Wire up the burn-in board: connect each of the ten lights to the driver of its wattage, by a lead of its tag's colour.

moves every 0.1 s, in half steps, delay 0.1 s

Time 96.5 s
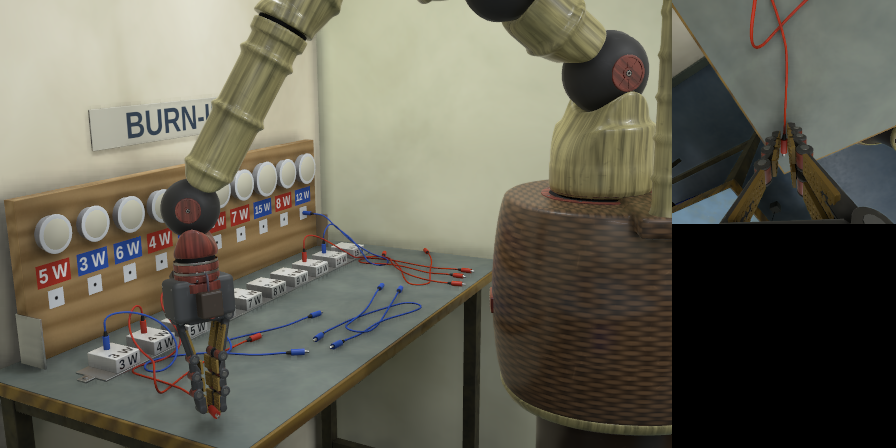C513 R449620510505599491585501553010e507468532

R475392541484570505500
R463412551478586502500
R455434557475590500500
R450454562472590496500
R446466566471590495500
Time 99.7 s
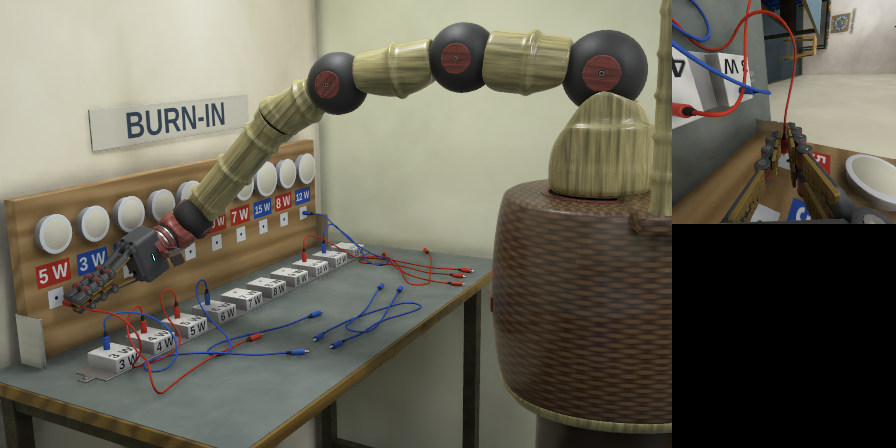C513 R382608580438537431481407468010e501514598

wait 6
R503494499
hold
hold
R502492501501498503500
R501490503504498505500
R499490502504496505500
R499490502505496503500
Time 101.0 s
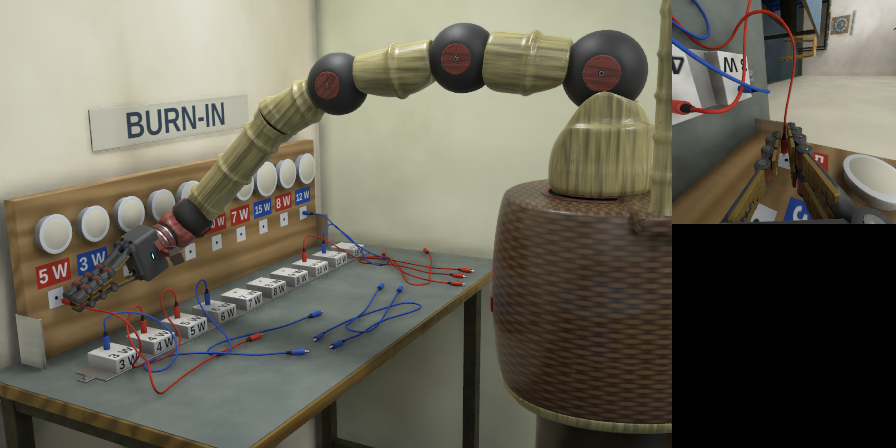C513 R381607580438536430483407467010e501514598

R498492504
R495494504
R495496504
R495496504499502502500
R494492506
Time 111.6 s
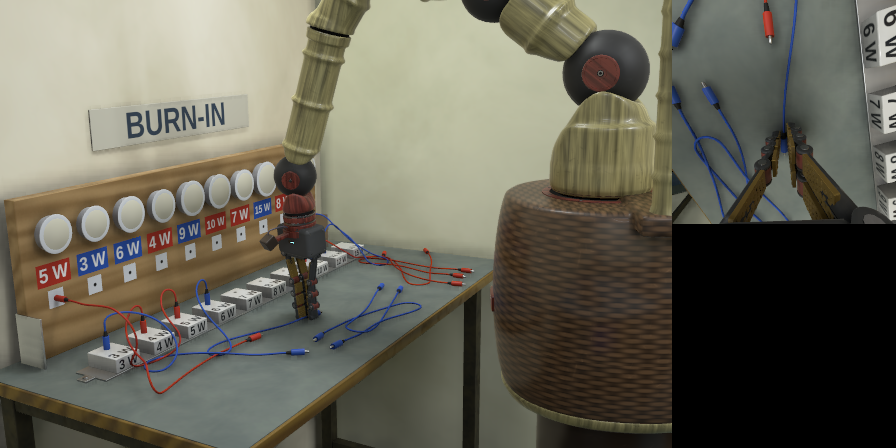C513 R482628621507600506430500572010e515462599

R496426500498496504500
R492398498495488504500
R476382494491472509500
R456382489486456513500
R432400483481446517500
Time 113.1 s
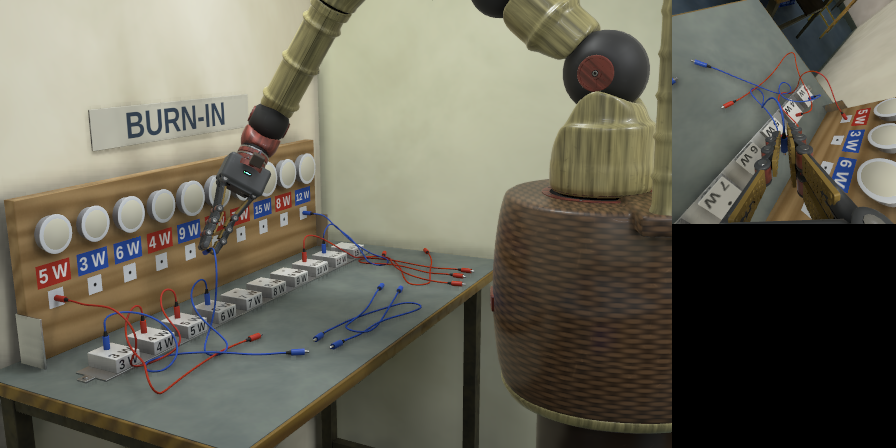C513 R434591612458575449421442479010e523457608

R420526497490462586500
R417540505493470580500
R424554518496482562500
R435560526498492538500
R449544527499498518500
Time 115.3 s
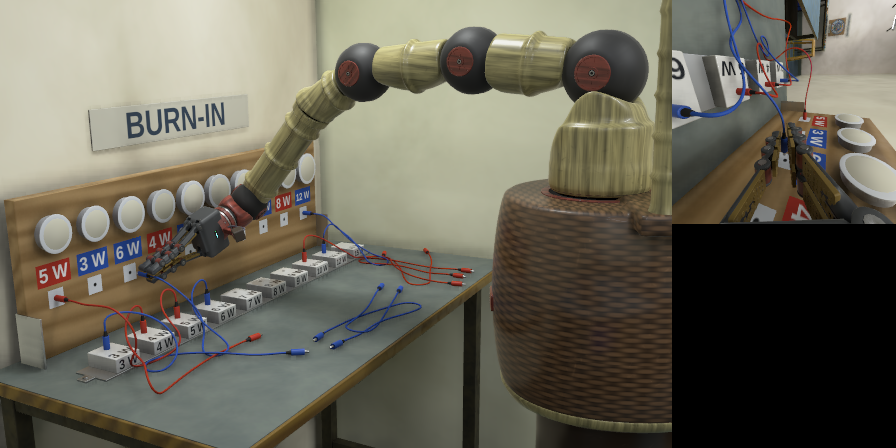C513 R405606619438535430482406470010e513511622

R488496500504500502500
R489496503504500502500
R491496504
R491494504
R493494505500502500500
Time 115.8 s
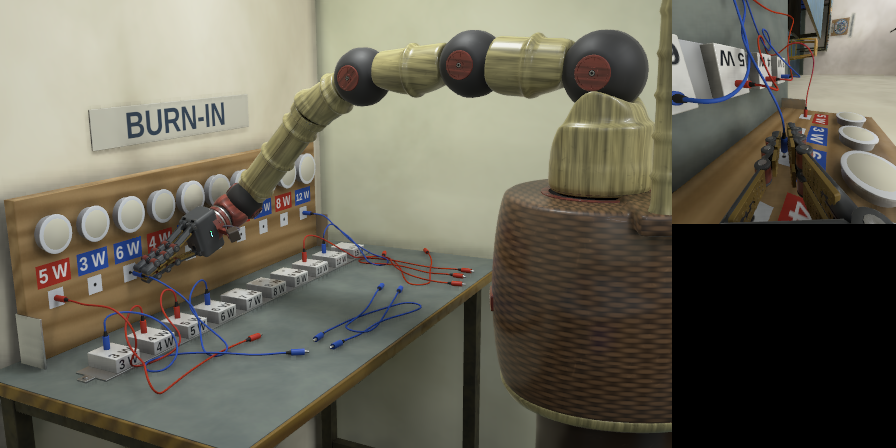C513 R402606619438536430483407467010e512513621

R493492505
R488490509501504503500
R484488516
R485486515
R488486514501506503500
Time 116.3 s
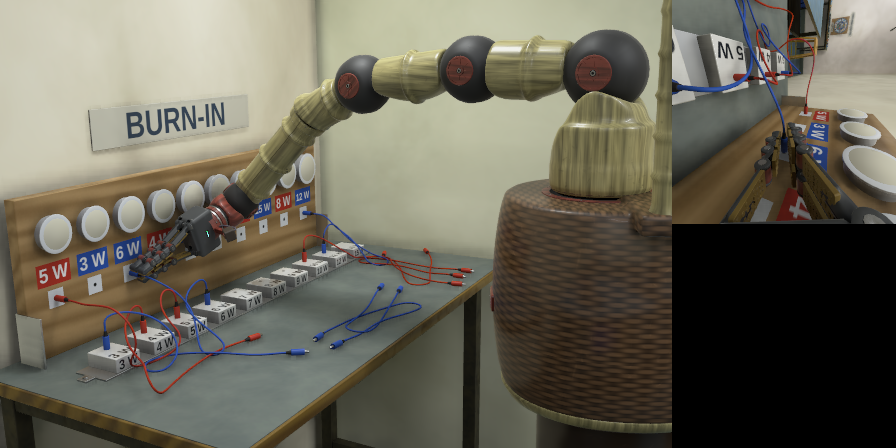C513 R400606621438536430482407468010e512518621

hold
R490486510503506504500
hold
hold
R499492502501502503500
R505494496501500503500
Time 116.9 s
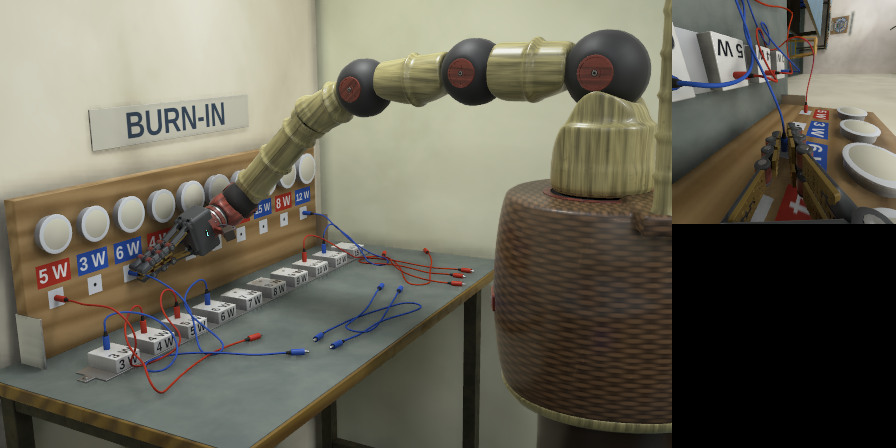C513 R400606621438536430482407468010e512518621

R507496495
hold
hold
hold
hold
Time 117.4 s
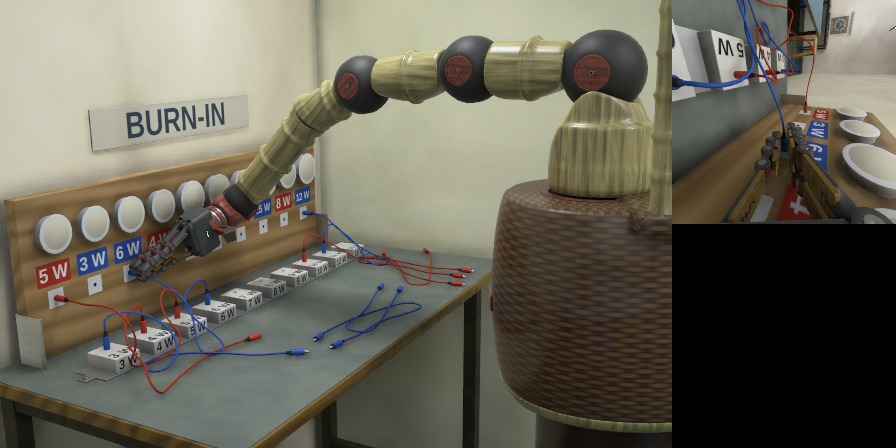C513 R400606621437535431483407468010e512516622

R506494497501498498510
R505494496
hold
R505496496
hold
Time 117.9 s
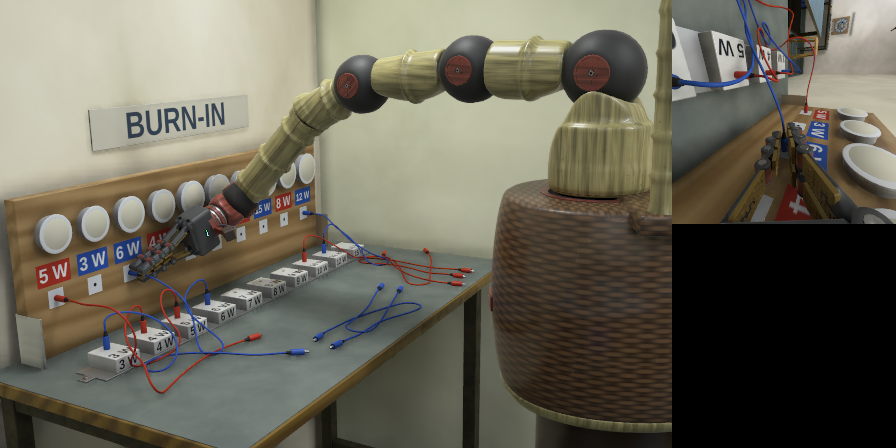C513 R400606621438536430483407468011e512516621

hold
R501496498
hold
hold
hold
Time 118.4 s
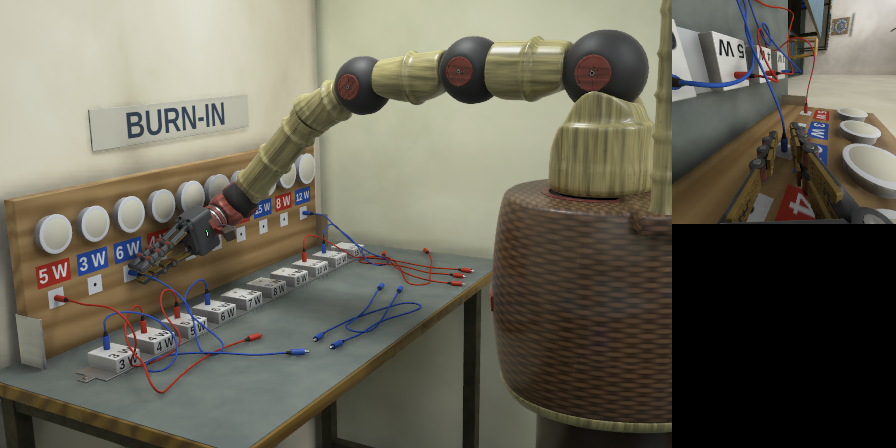C513 R400606621438536430483407468020e512517621

R506494497502510505500
R510492499502518508500
R519486503504522509500
R532480508503520506506
R558456507504518500500
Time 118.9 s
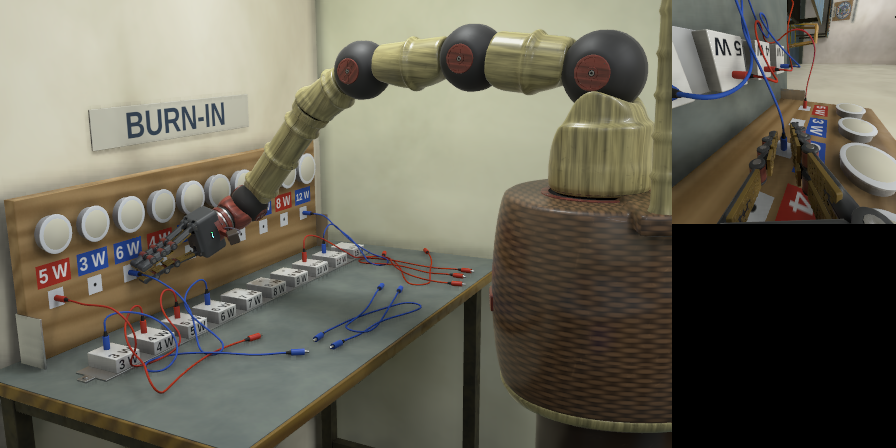C513 R402605622428534439483407468020e514504622

R578434499503514490500
R579426481502516462500
R568446464499518431500
R548462458499522422500
R538482464500524425500
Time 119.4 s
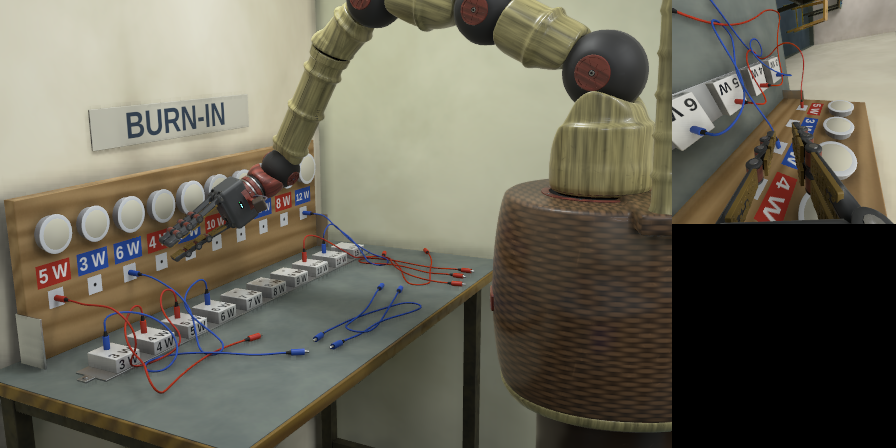C513 R418593620430551450458414471026e519473617

R533492473499528431500
R532498474500534438500
R537502470501540444500
R540508465504544447500
R541512463506550451500
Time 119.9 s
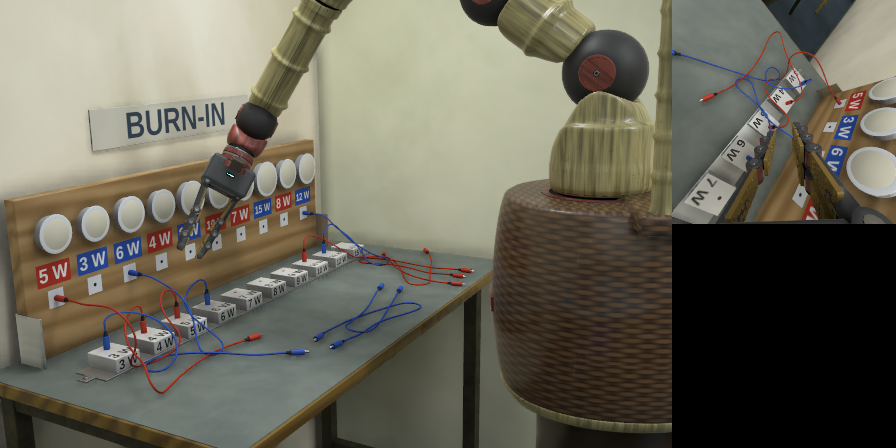C513 R428592612458584464413452491026e519455603

R542520461508554456500
R542526461511556463500
R543532462514556466500
R543536462513556468500
R543538462515556469500
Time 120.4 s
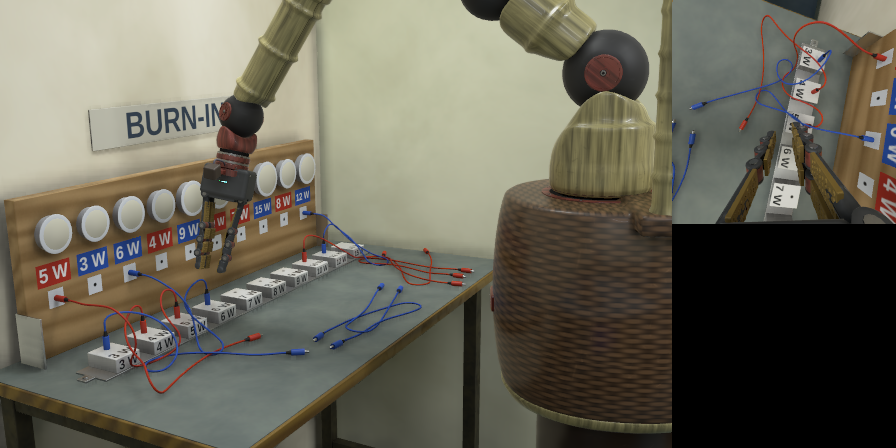C513 R439598602480597485406486532026e517449590

R543546462516558470500
R543552464518554471500
R542560466517544477500
R536564472514530483500
R527558480
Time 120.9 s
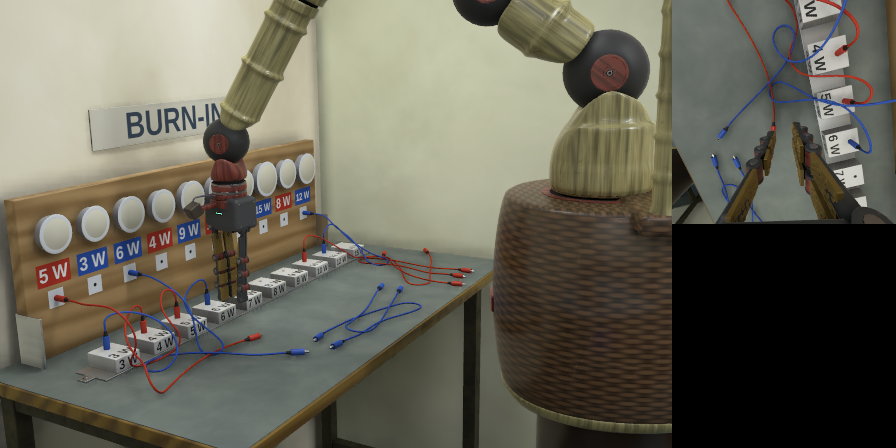C513 R450611593502600503429499571026e509456578

R514544492504504497500
R507524499
R504510500
hold
hold
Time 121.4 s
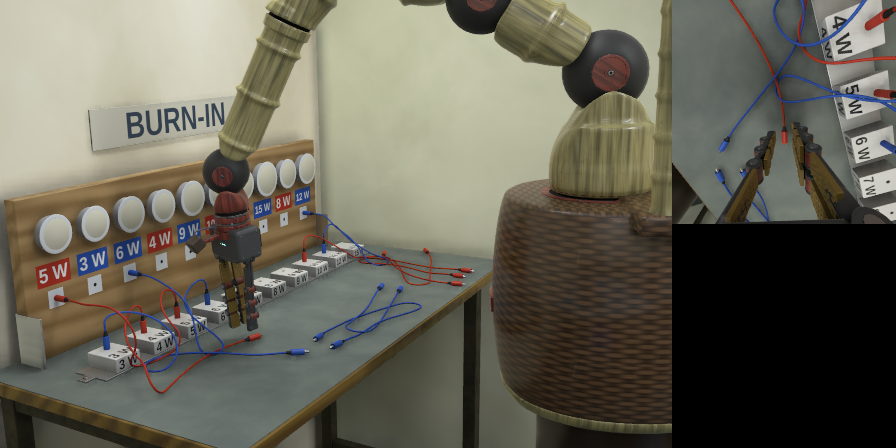C513 R453621590507600507434499575026e505463576

hold
hold
hold
R502498505
hold
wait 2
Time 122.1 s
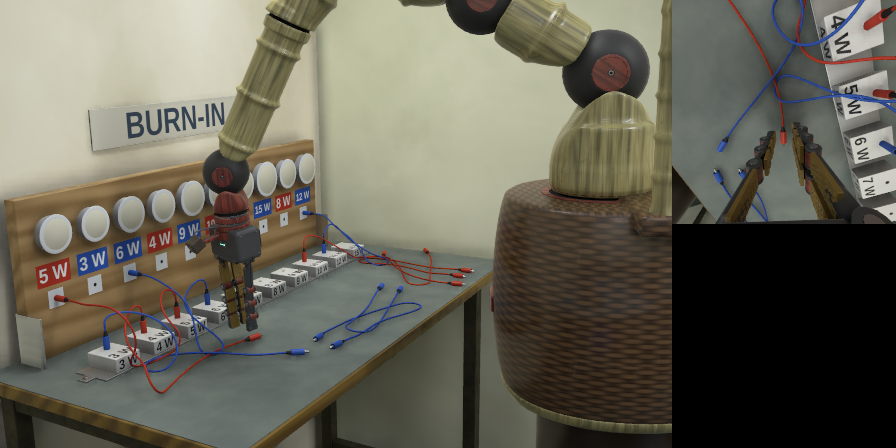C513 R453622591507600507434499575026e505463576

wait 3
R504510502498500499493
R505524503498502499500
R505532503
R504528502
R501518503
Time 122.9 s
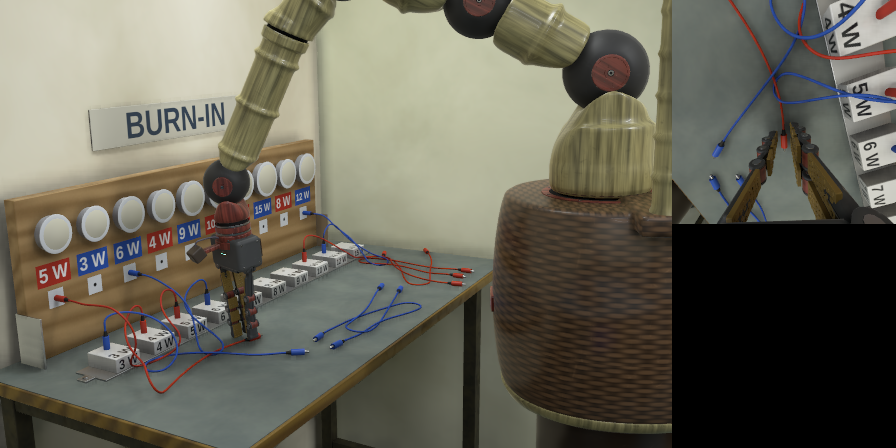C513 R454627591508600506434501575019e503467577

R504508502
hold
R504502500500500500481
hold
hold
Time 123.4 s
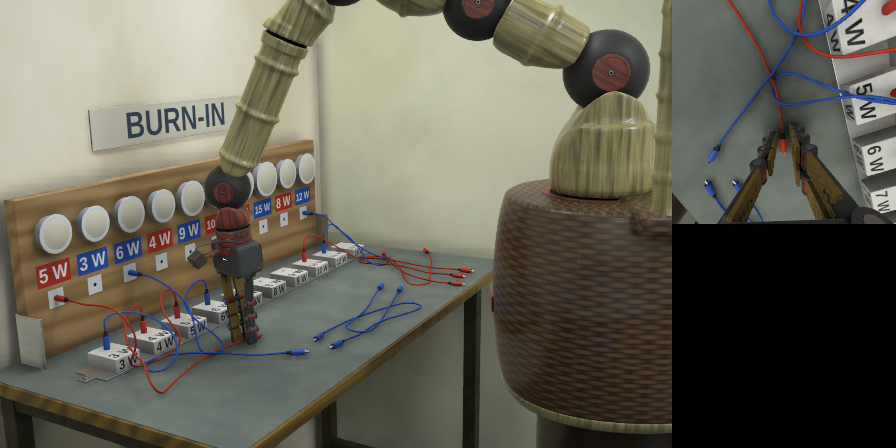C513 R453629591507600506434500575019e503469577

hold
hold
hold
hold
hold
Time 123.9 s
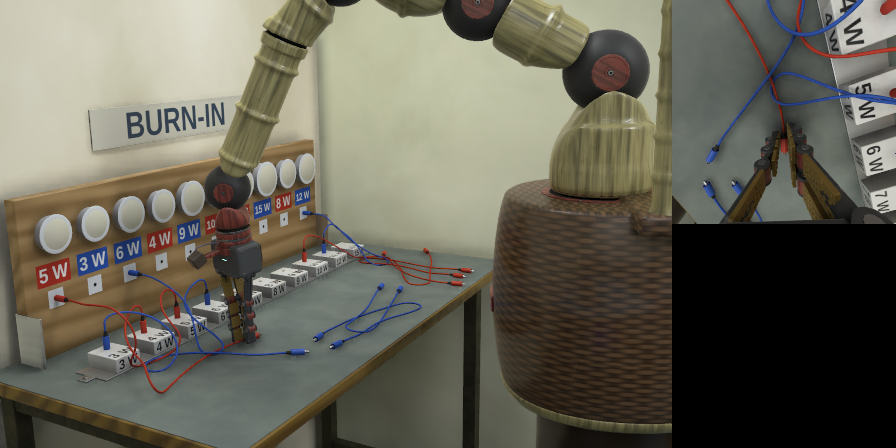C513 R453629592507600506434500576010e502469577

hold
hold
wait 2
R503484499
R502464501499500502500
R500428504496492507500
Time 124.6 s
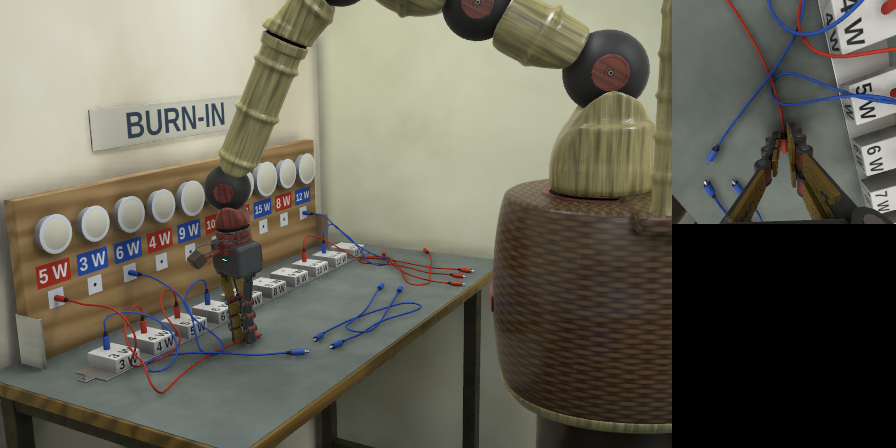C513 R454628591507600506434500575010e503469577

R502404508492484511500
R499396515488468518500
R496406520486456522500
R487418532487448525500
R481428540488448526500
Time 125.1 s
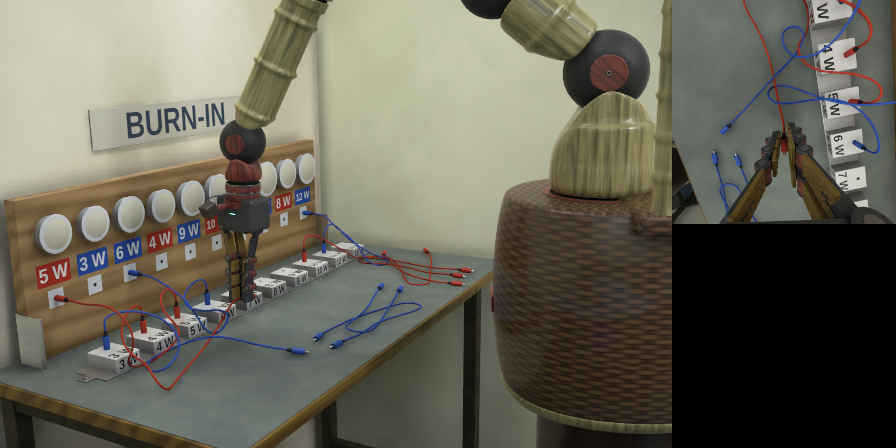C513 R453607594494600499421496561010e514450580

R475440546488448526500
R472452551488448526500
R468464555487448527500
R467474557485448531500
R468484558485448535500
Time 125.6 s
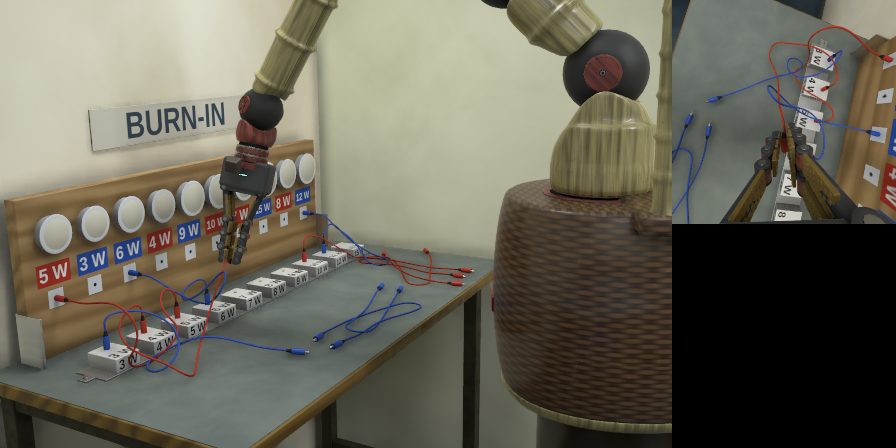C513 R445593607474594479404478517010e523446596

R468490558484446541500
R468496558484446550500
R467502557485446560500
R466510554486448572500
R462518552488452580500
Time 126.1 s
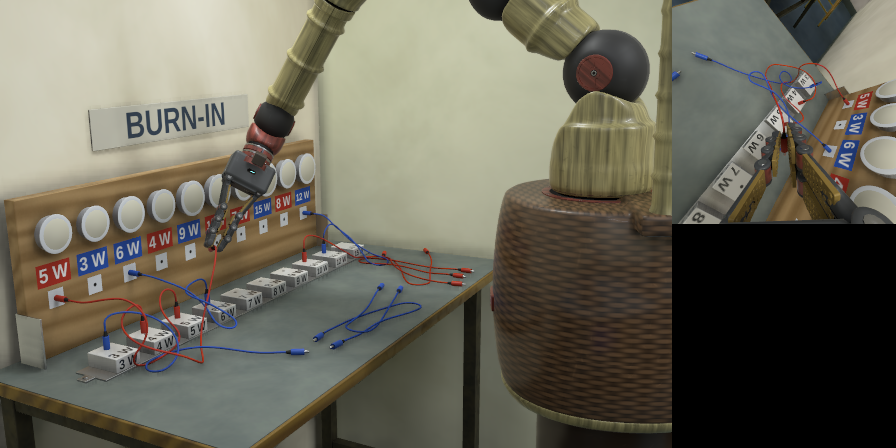C513 R435592622455574450423439480010e524464618

R463530546491460579500
R464538537495468572500
R458548532495480554500
R452556529497490535500
R455546523499496518500e483628511
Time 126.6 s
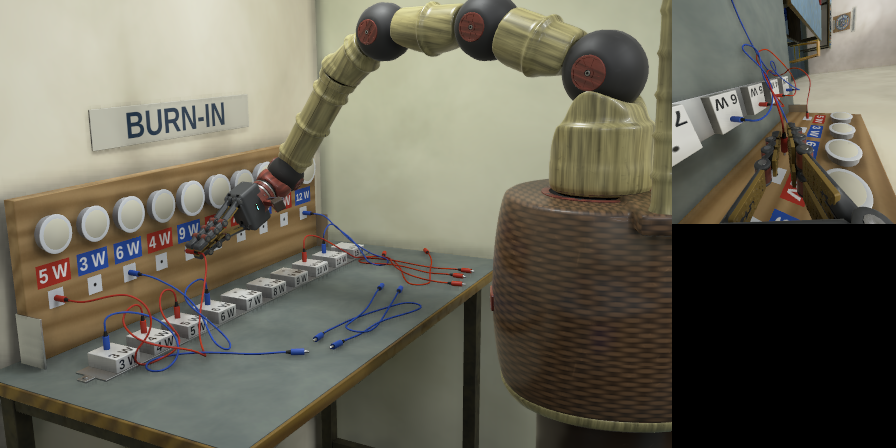C513 R424601634439538430477407470010e522504632

R463526518
R476508510
R489498503
R498498499
hold
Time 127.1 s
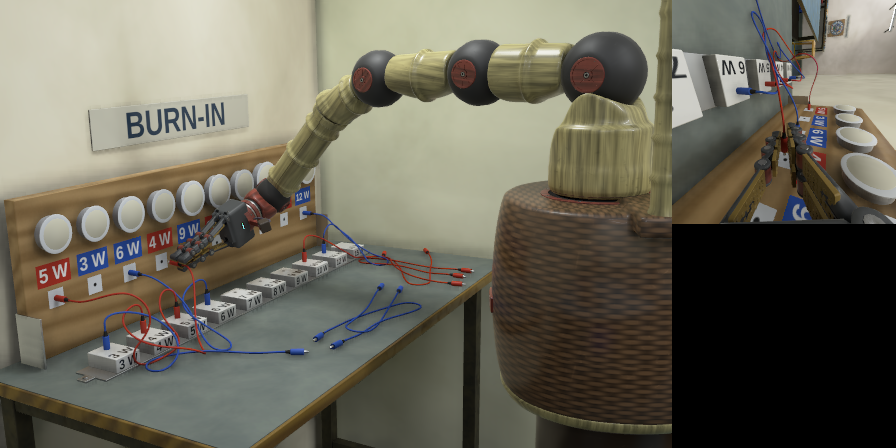C513 R417606638438534430482406470010e521514632

hold
hold
hold
hold
R503494495
R504494493
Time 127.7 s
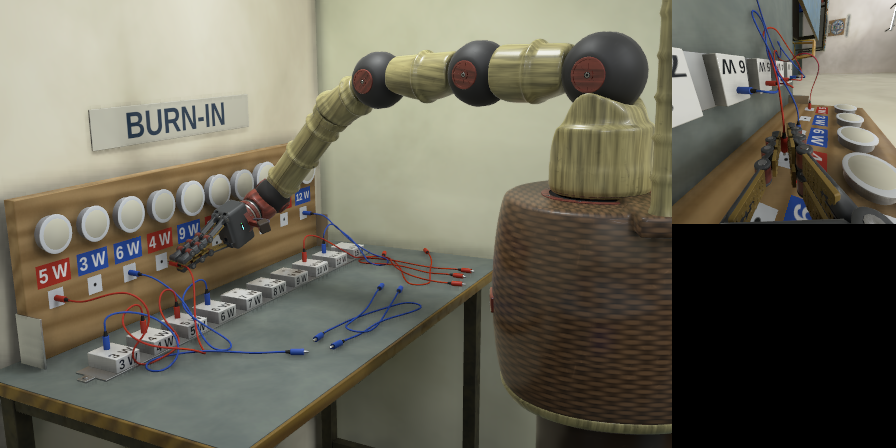C513 R417607638438535430482406470010e521514632

R504494493
hold
hold
hold
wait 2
R496496498502500501500
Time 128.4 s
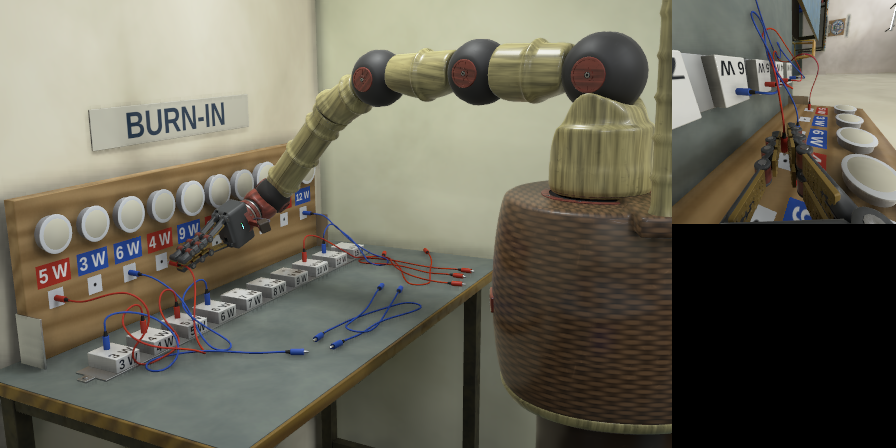C513 R417606638438535430482406470010e521514632

R493498501504500502500
R490498501504500502500
R489496503
R489492503502500501500
R491494504
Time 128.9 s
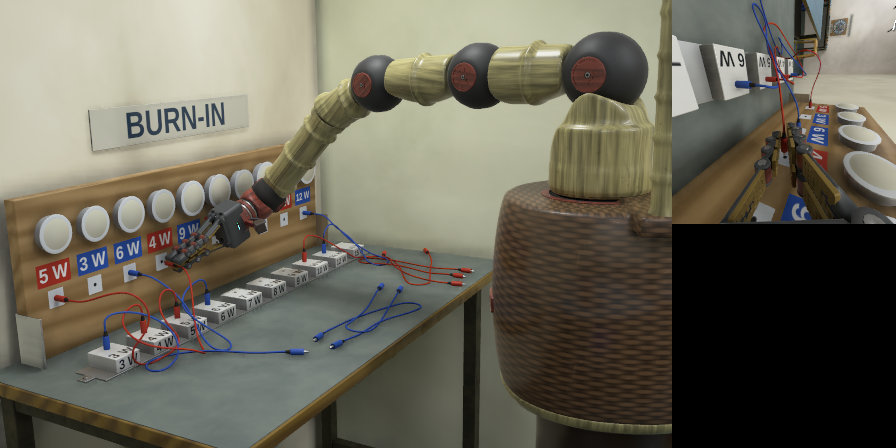C513 R414607639438535430483407468010e520516632

R493494505
R494494506500502500500
R490490510501504503500
R485490515501506503500
R484488516
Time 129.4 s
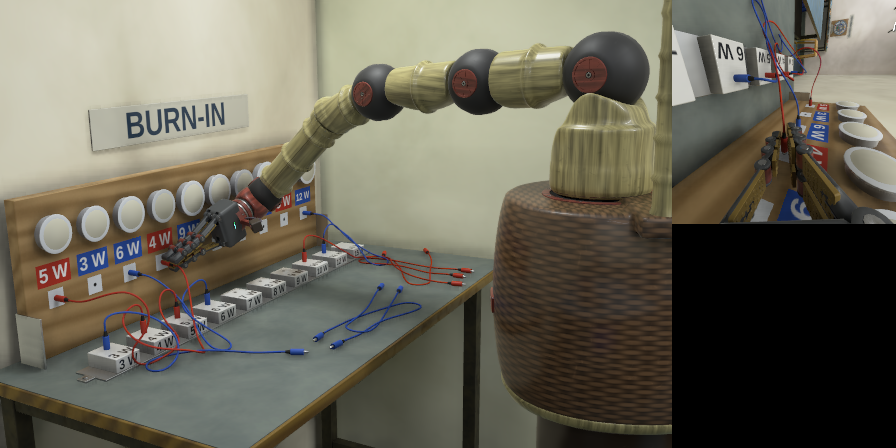C513 R412607640438535430483407468010e520522631

R484488516
R489488512503506504500
hold
hold
R498492504502504501500
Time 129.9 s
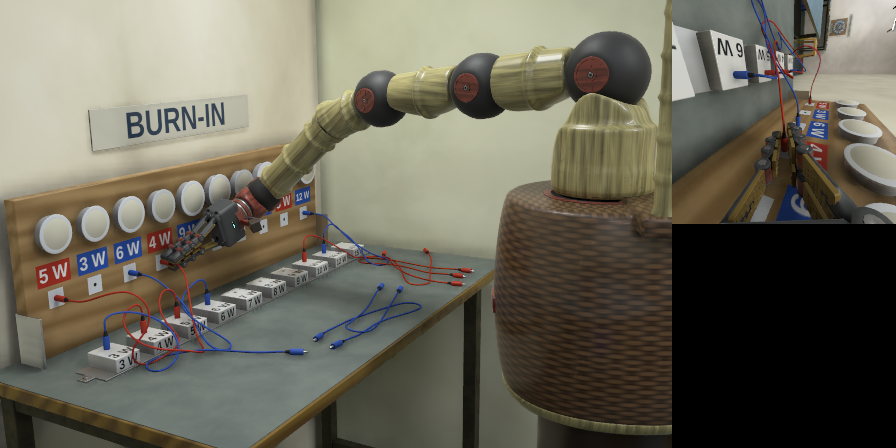C513 R411606640438535430483407468010e521524631

R505496496502502501500
R506496494
hold
R506496497501500498500
hold
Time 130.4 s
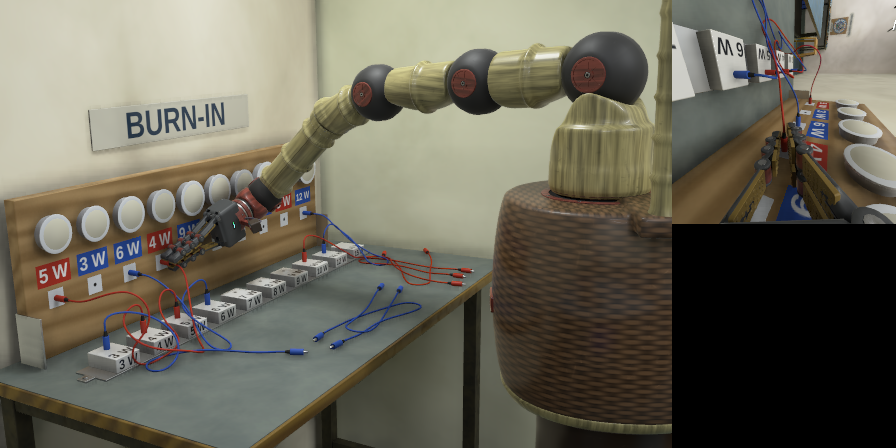C513 R411606640437535431483407468010e520520631

hold
R505496496500500500510
R504496497
hold
hold
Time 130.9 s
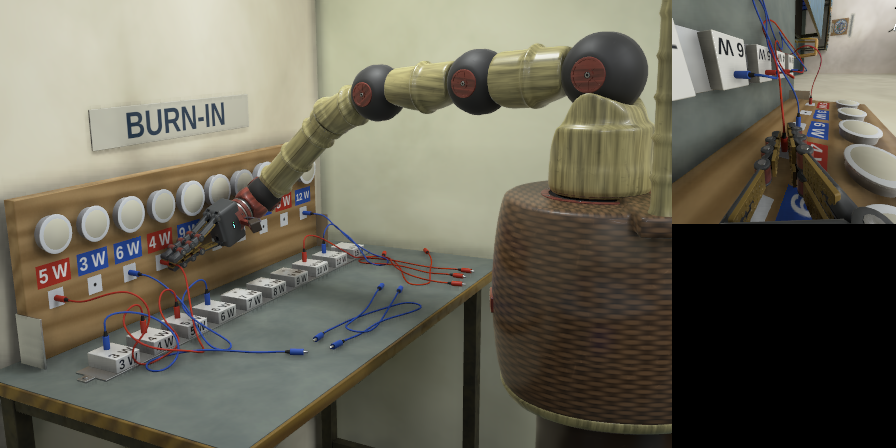C513 R412607640438536430483407468015e520521631

R502494496
hold
hold
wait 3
R506494497501510503500
R510492499503518506500
